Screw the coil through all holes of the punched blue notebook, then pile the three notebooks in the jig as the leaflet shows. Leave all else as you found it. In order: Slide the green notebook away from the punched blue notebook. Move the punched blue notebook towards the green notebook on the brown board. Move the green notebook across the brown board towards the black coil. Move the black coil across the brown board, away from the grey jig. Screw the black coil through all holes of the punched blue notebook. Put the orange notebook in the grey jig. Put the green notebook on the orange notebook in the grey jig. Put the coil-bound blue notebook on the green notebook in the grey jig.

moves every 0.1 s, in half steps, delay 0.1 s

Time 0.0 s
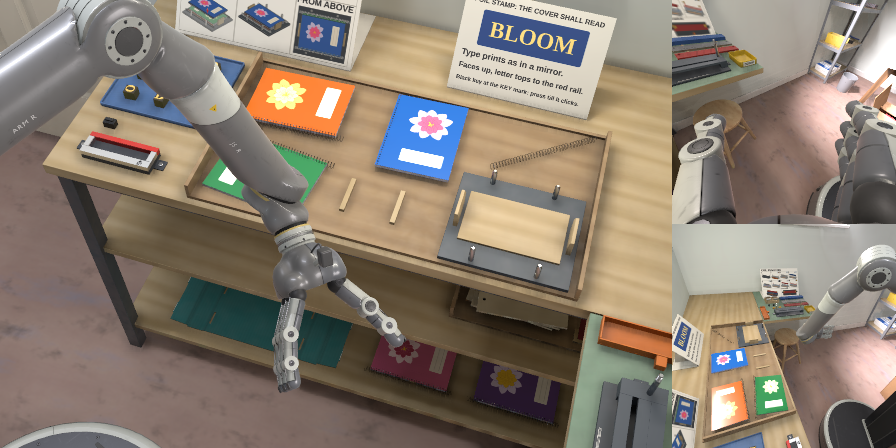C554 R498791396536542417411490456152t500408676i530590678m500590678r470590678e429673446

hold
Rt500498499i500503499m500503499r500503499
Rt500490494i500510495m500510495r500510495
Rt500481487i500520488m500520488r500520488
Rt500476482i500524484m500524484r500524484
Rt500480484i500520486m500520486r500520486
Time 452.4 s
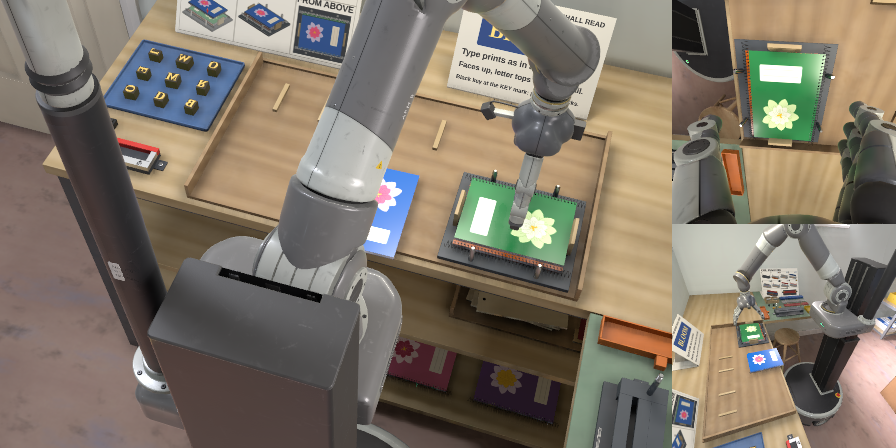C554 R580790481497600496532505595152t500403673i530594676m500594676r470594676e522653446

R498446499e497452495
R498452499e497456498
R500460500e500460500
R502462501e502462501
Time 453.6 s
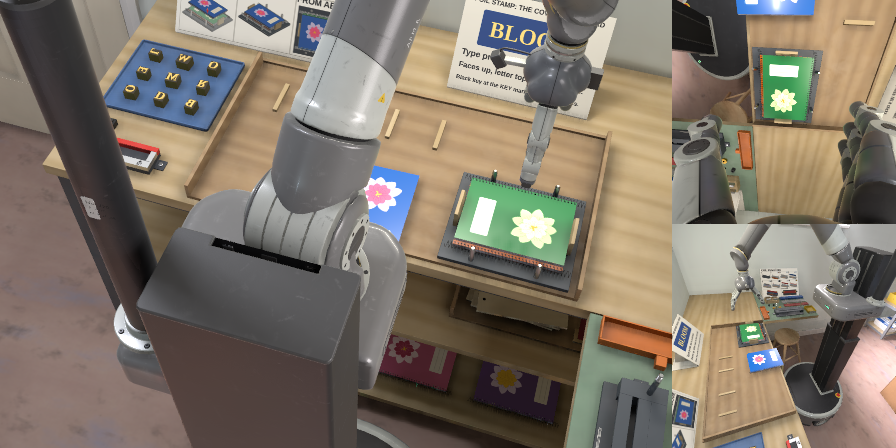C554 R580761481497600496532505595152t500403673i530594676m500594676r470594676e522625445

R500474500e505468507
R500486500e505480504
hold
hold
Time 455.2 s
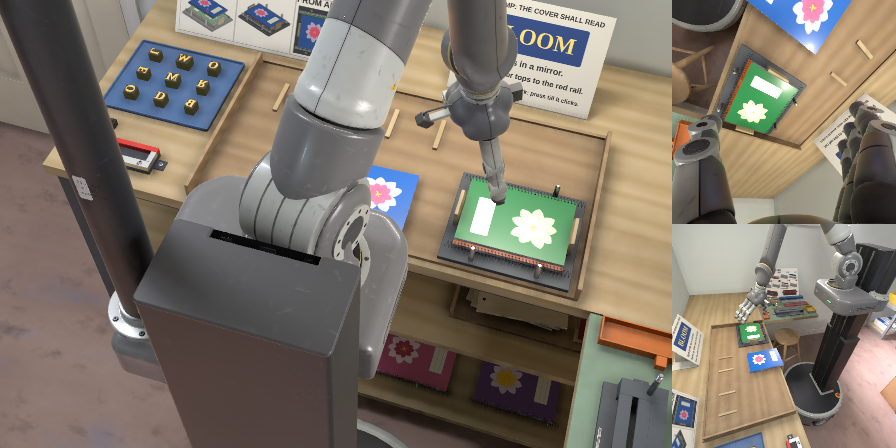C554 R555773484517596524474481595152t500403673i530594676m500594676r470594676e524613438

R413552513502446488500
R414550516493444492500
R414548516485442496500
R415542514478444498500
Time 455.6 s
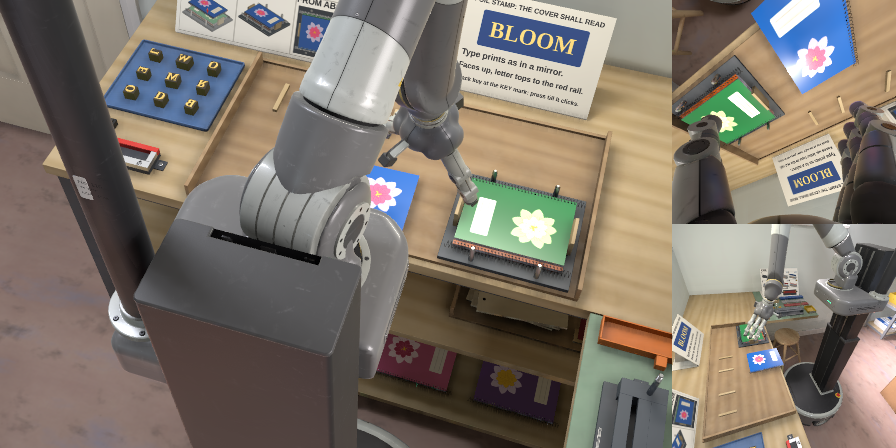C554 R536784487513595529435486575152t500403673i530594676m500594676r470594676e526620447

R416536515473446502500
R422540515471448505500
R430550514469454506500
R447548512475464506500
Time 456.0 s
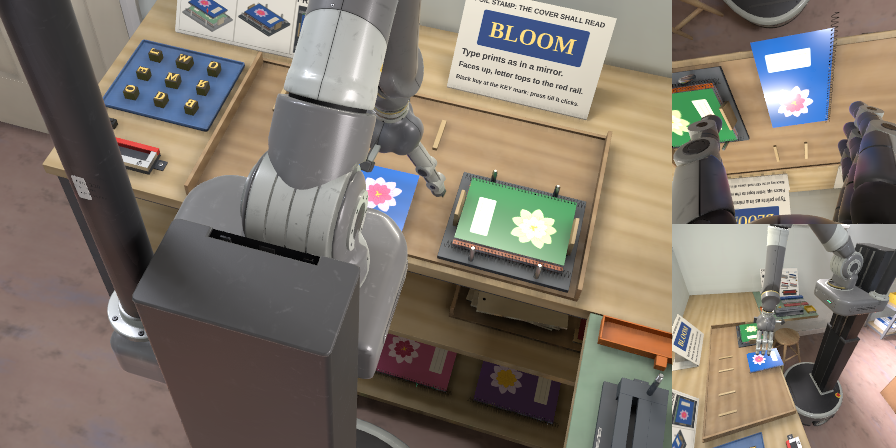C554 R518794490503599512410497544152t500403673i530594676m500594676r470594676e513627460

R463538509482476504500
R479524504490486503500
hold
hold
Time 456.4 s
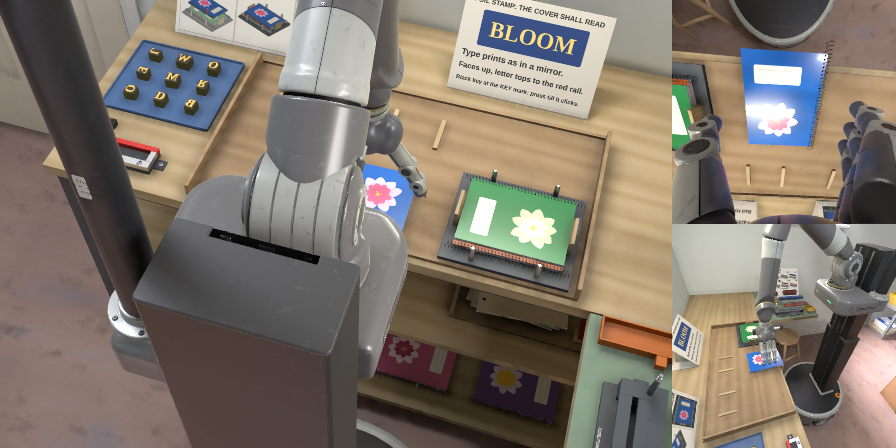C554 R511801491499600500404499529152t500403673i530594676m500594676r470594676e506635468

hold
hold
R499512502t500502501r500499500
R500528500t500505503i500498501m500498501r500497501
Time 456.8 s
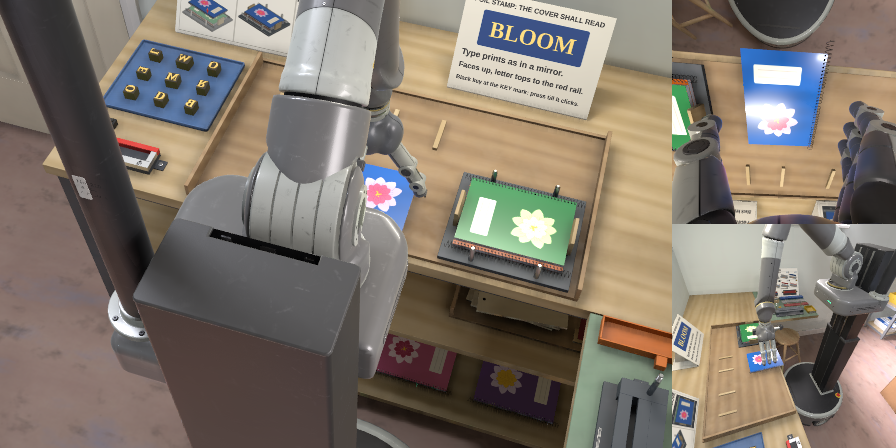C554 R511801491499600501404499529152t500403673i530594676m500594676r470594676e507635468

R500546500t500503502m500497501r500498501
R500558500t500505502i500497501m500498501r500498501
R500556500t500509504i500495502m500495502r500495502
R500546500t500513505i500493503m500494503r500493503
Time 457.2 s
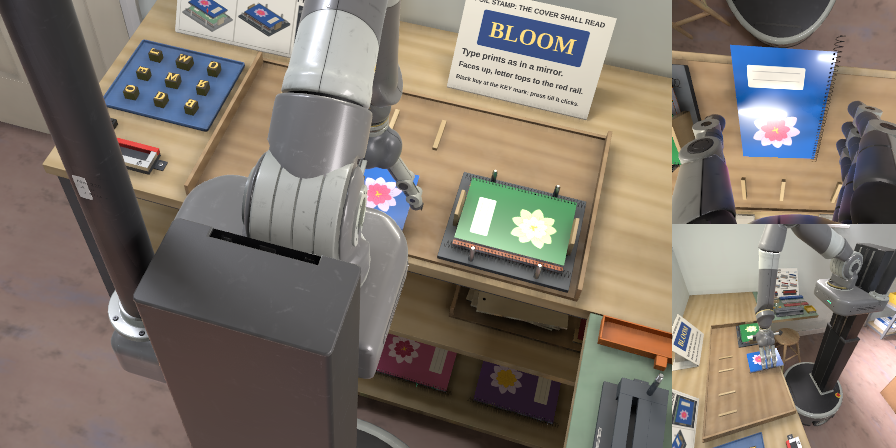C554 R511812491499600500404499529152t500408676i530592677m500592677r470592677e508644473

R500534500t500497499i500501500m500500501r500501500
R500524497i500502499m500502499r500503499
R500520500
R500520500
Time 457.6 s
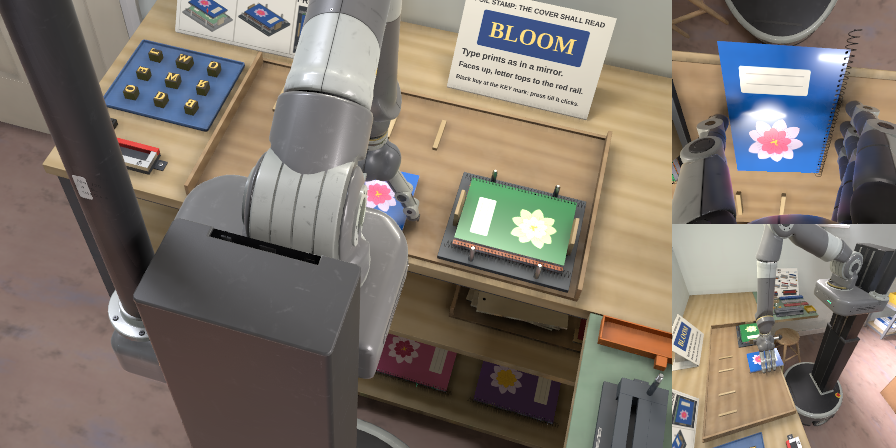C554 R511819491499600500404499529152t500409677i530590678m500590678r470590678e509652477

R500516500i500501500m500501500
R500510500
hold
hold
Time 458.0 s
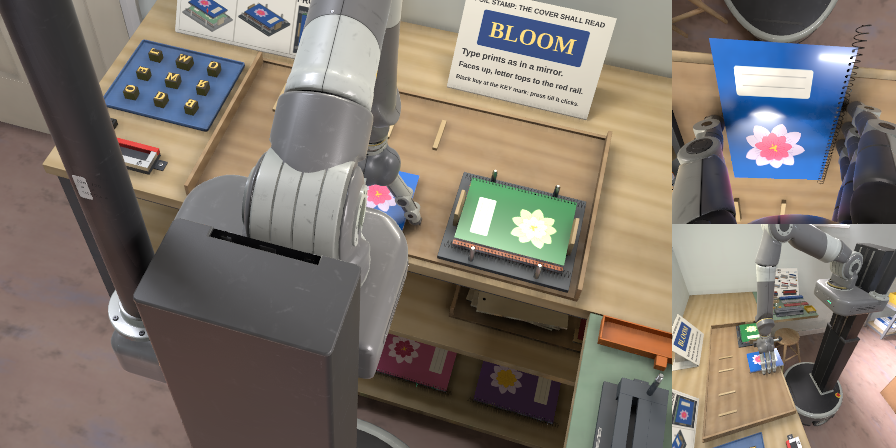C554 R511822491499600500404499529152t500406675i530592677m500592678r470591678e509655478

R500498500t500505501i500496501m500495501r500496501
R500494500t500506501i500495501m500494501
Rm500495500r500494500
Rt500501500i500496500m500496500
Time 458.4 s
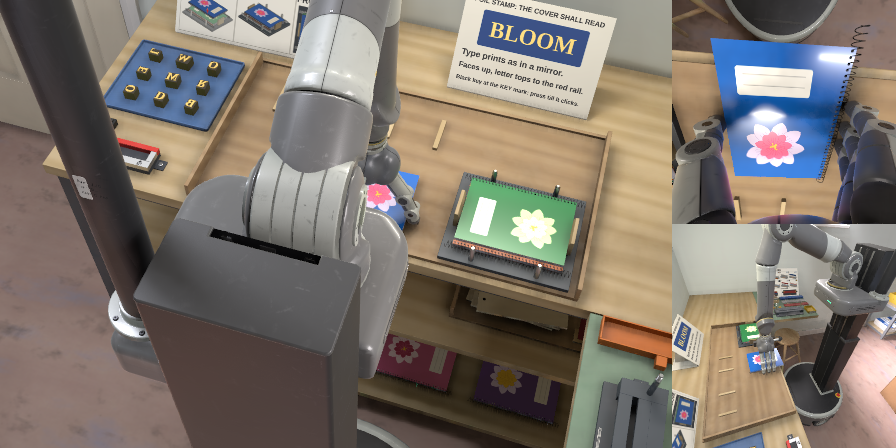C554 R511821491499600500404499529152t500410676i530588678m500587678r470588678e509654478

Ri500501500m500501500r500501500
Rt500508503i500497501m500497501r500498501
Rt500517505i500494502m500493502r500493503
Rt500523507i500489504m500488504r500489504
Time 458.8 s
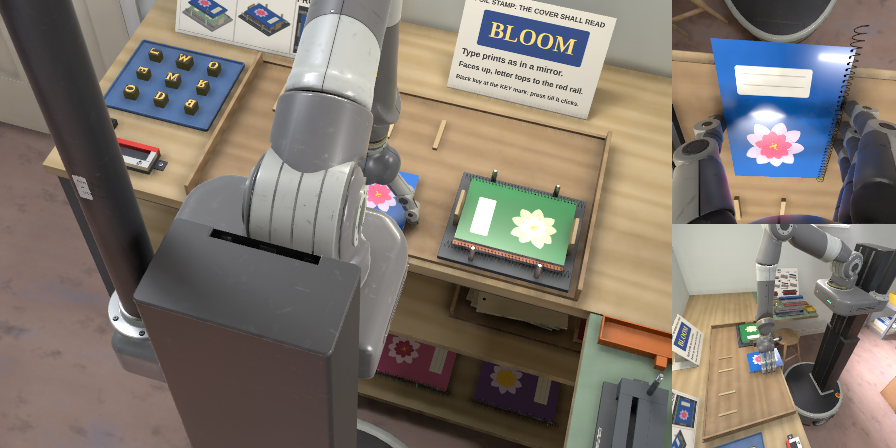C554 R511821491499600500404499529152t500411676i530587678m500587678r470587678e509654478

Rt500521506r500489504
Rt500521505i500489503m500488503r500488503
Rm500488503
hold
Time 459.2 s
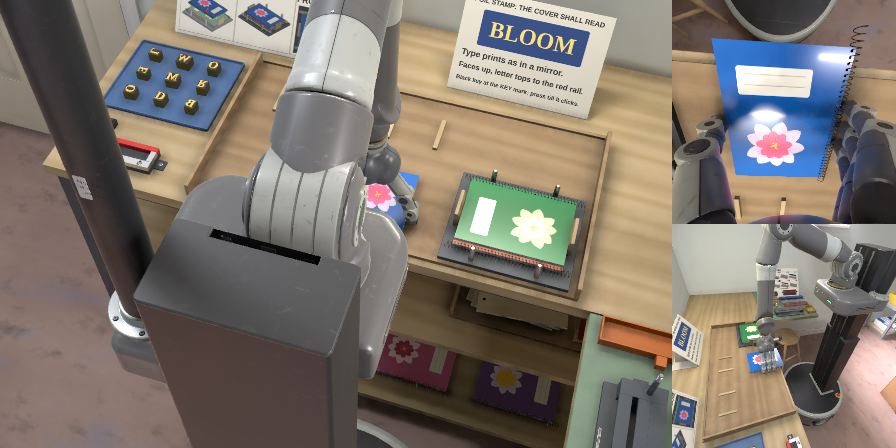C554 R511821491499600501404499529150t500412677i530586679m500586679r470586679e509654477

Rr500489503
hold
R502500504500496500500
R504500508500490500500
R508500516501482498500
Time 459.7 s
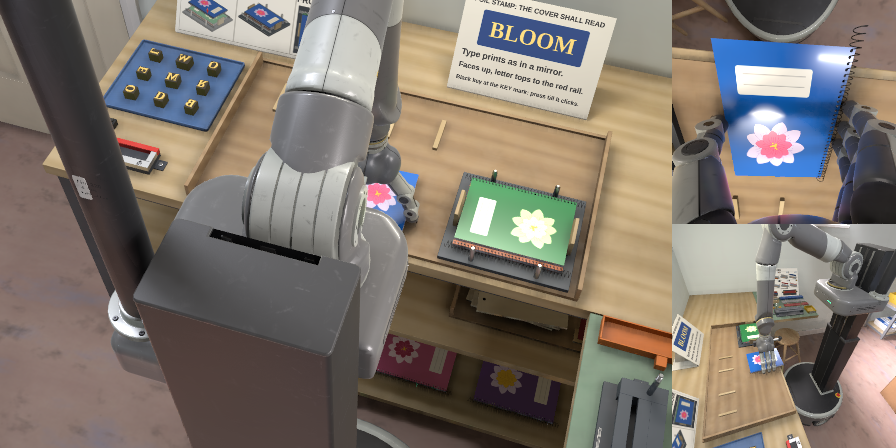C554 R511821491499600501404499527150t500412676i530586679m500586678r470586678e510654477

R511502522501474498500
R509502520498470499500i500489503
R509502515498468499500
R505502507501466498500
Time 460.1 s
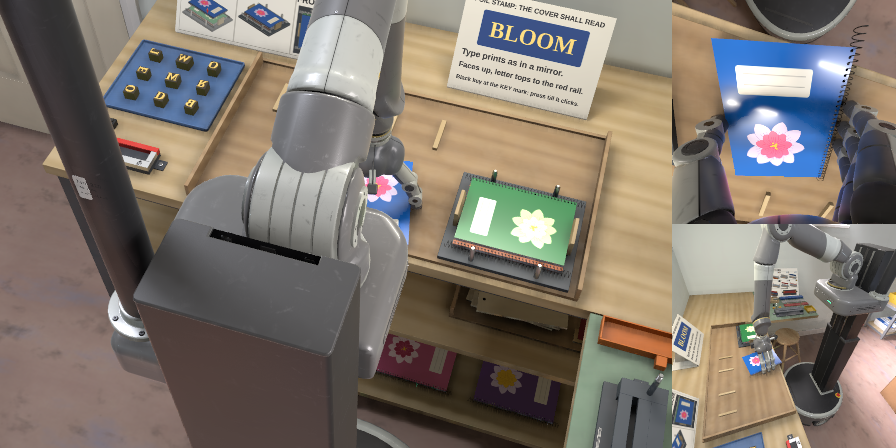C554 R512821496499600500400499507150t500412676i530586679m500586678r470586678e511655477

R503502500501464498500
R501502496498464499500
R501502496498464499500
R501502498501464498500
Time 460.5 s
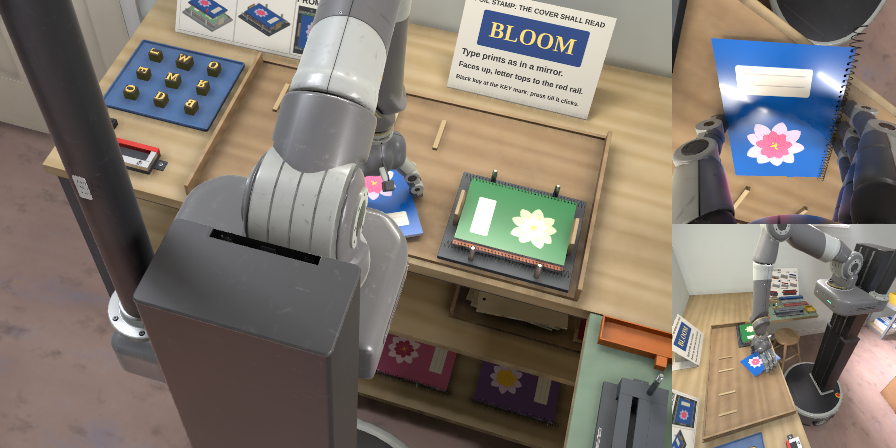C554 R513821496498600500402498479150t500412676i530586679m500586678r470586678e513655477

R500502497501464498500
R501502496498464499500
R502502497498464499500
R502502497501464498500
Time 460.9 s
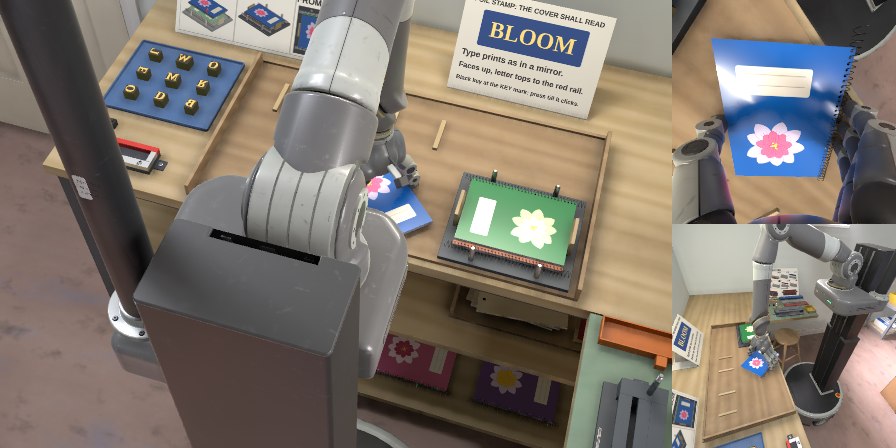C554 R513821496498600500412498453150t500412676i530586679m500586678r470586678e515655476

R502502497501464498500
R500502497501464498500
R501502498501464498500m500488503
R501502496498464499500
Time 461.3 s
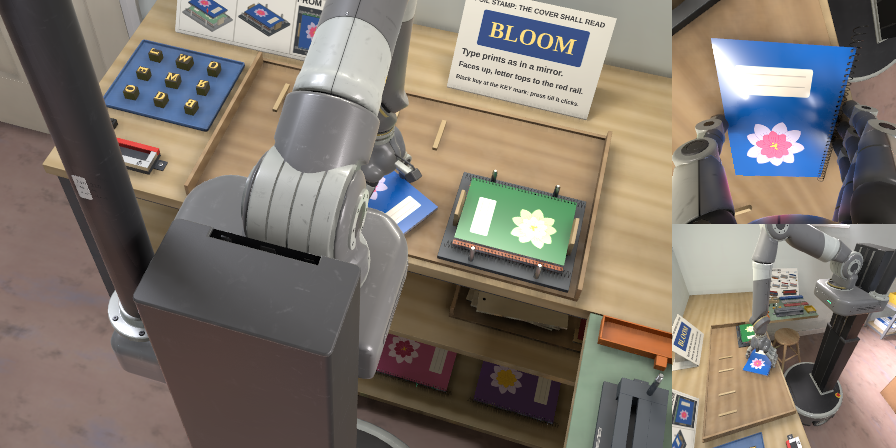C554 R514821496499600500428499431150t500412676i530586679m500586678r470586678e516655476

R501502496498464499500
R499502494501464498500e490500503
R500502490501464498500
R497502485500468500500
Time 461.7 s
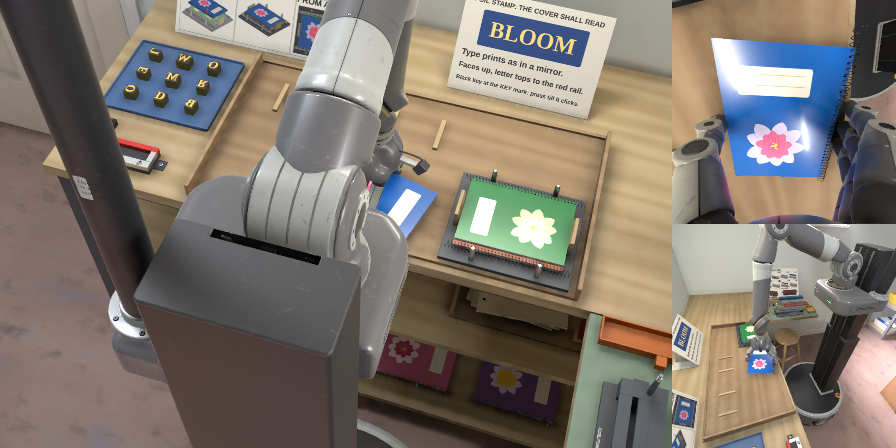C554 R514821495499600499449499414150t500412676i530586679m500586678r470586678e517655476

R495502481500470500500
R494504475503478500500
R492504471504488498500
R490506471505494497500i500490503
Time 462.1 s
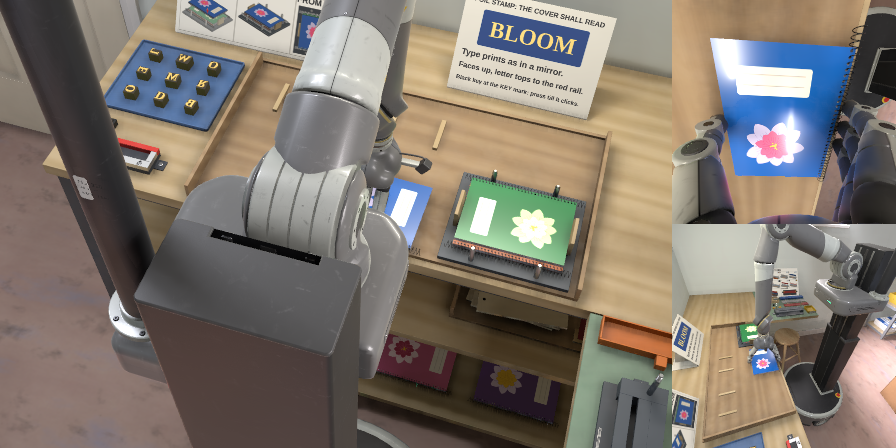C554 R513821491499600500467500406150t500412676i530585679m500585678r470586678e515654476

R492508478505498497500
R494510485507500498500
R497510490507500498500e460510512
R499508494504500498500e473510509
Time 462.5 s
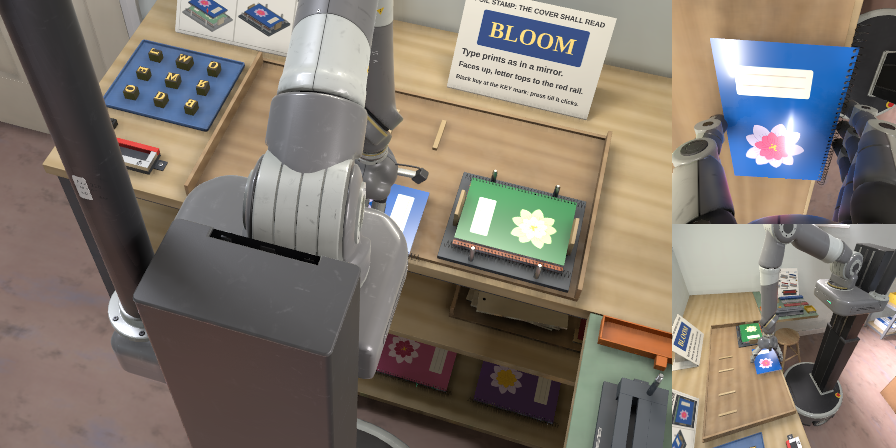C554 R511822488501600505469505405150t500411676i530585679m500585678r470586678e504654479

R498506496502500497500e477508507
R500504497501500498500e483506505
R500504497e493504502
hold
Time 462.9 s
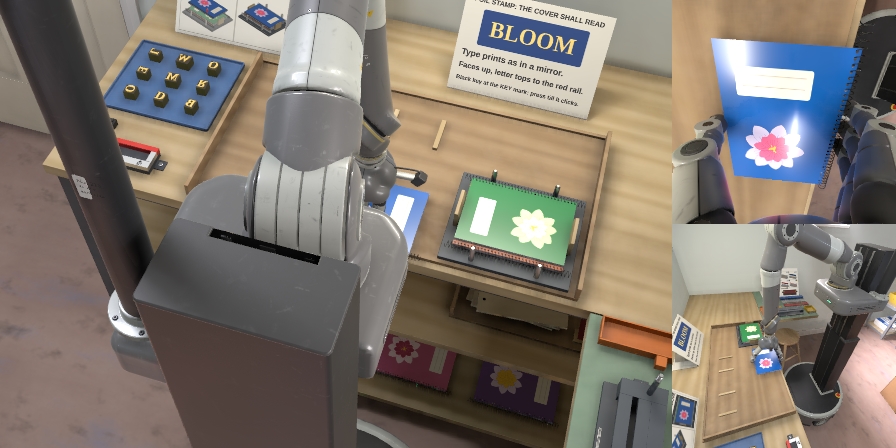C554 R511823487502600507469507405150t500411676i530585679m500585678r470585678e500655480

hold
hold
R500498497
R500494497r500490503
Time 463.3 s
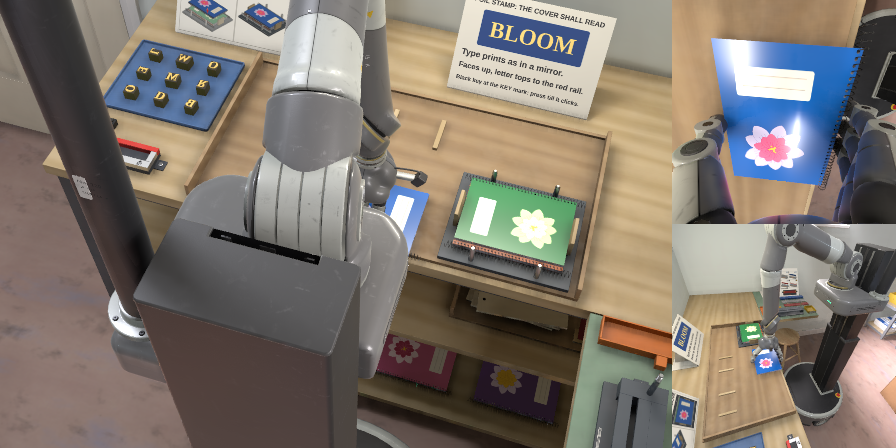C554 R511823487502600507469507405150t500411676i530585679m500585678r470585678e499656480

R500486500
R500474500
R500458500
R500452500
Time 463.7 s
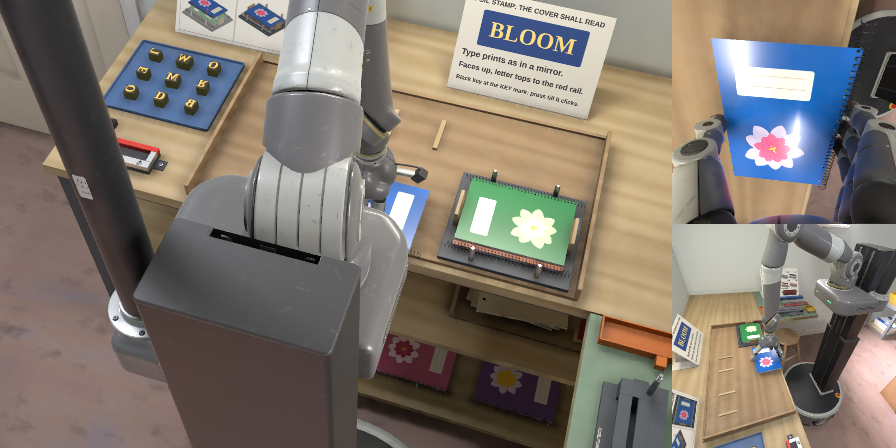C554 R511819487502600507469507405150t500411676i530585679m500585678r470585678e500653479

R500458500
R500472500
R500486500
hold
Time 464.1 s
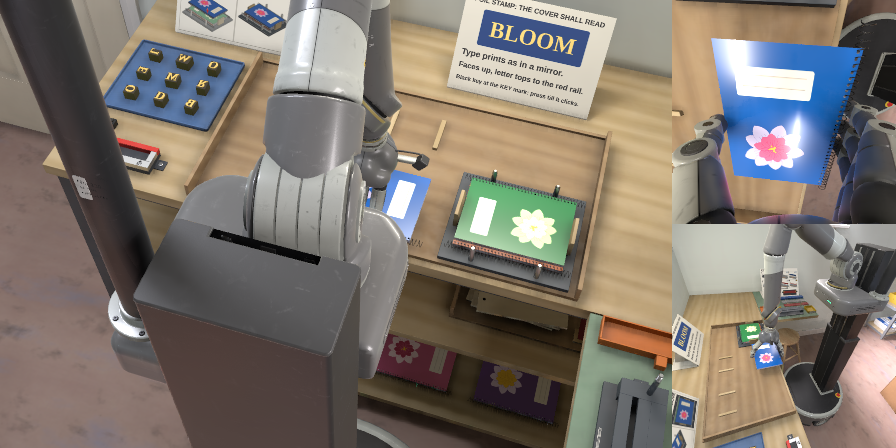C554 R511811487502600507469507405150t500411676i530585679m500585678r470585678e501644474

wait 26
Ri500491503
hold
hold
hold
hold
R514490498
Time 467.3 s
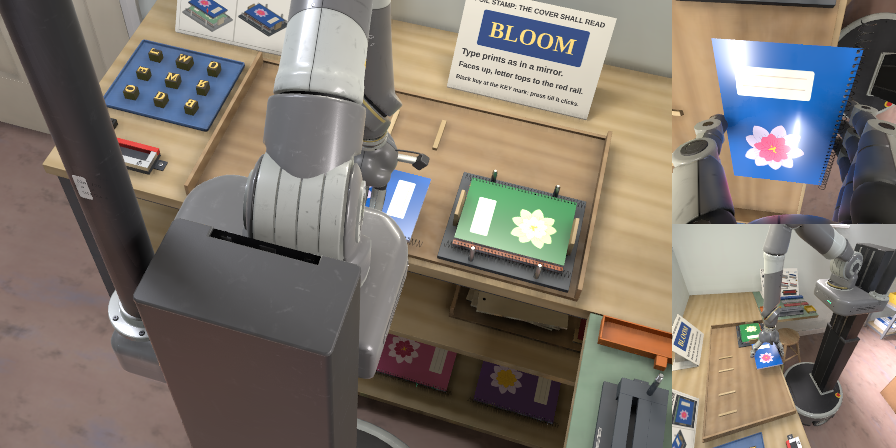C554 R511811487502600507469507405150t500411676i530586679m500585678r470585678e502644474

R532478495
R559470490
R578468485
R591476485
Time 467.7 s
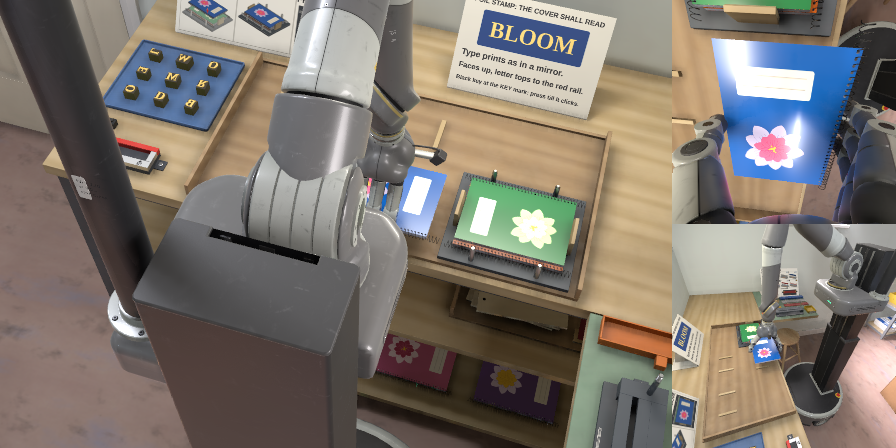C554 R521806486502600507469507405150t500411676i530585679m500585678r470585678e509640470

R596486485
R601494486
R605498484
R606500482502500501500
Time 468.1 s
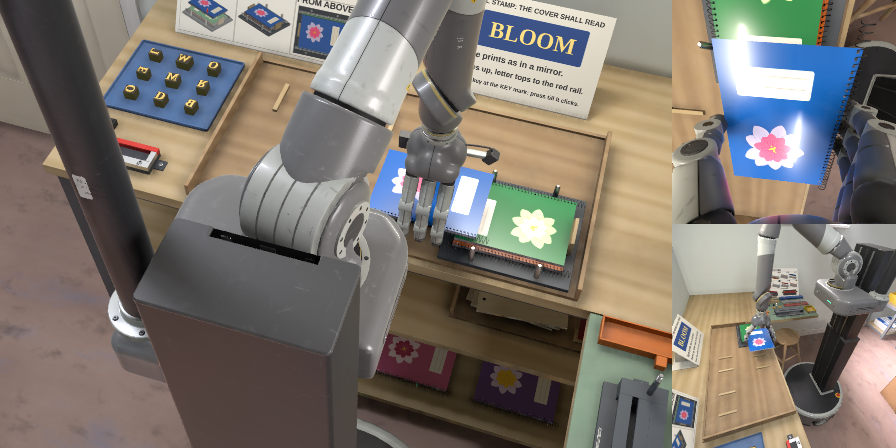C554 R542803482502600506469507405150t500411676i530585679m500585678r470585678e532638459

R605500484e597518423
R603502482e582520425
R599504484e577526426
R588510486e570532428
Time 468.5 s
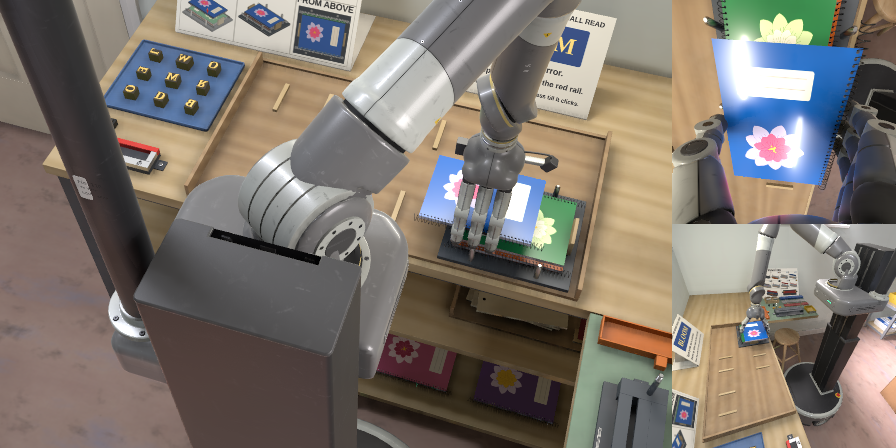C554 R565804479502600507469507405150t500411676i530585679m500585678r470585678e555642442

R571514488e559536435
R543520491501500498500t500522506e538534461
R518522496e520526488
R503518500e506518505
